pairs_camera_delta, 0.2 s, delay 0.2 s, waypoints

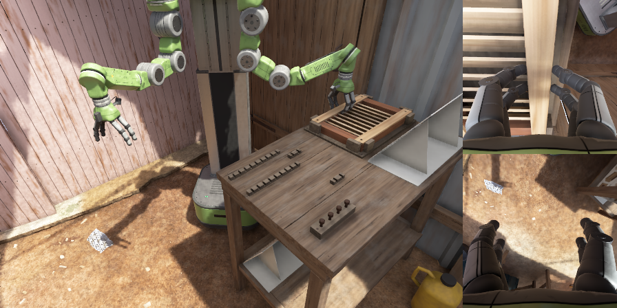R -459 -64 1129, 7 80 59, 95 12 -27, 126, tips 18 -74 147, 18 74 147, -18 74 147, -18 -74 147. L 520 -222 1367, 7 81 58, -59 -44 68, 39, tips 19 26 146, 18 -29 147, -18 -28 147, -18 27 146. Base. Camera 722, -7 -80 -59

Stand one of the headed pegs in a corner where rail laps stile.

R: position x=+0 y=+0 z=+0 | L: position x=-1 y=-16 z=-12 rotation rx=-0.3 ry=-0.8 rz=+0.3 grip=+12 thumb thumb_x=+0 thumb_y=+7 thumb_z=+0 index index_x=+0 index_y=-6 index_z=+0 middle middle_x=+0 middle_y=-5 middle_z=+0 ring ring_x=+0 ring_y=+6 ring_z=+0 | base forward=+0 left=+0 turn_left=+0.0
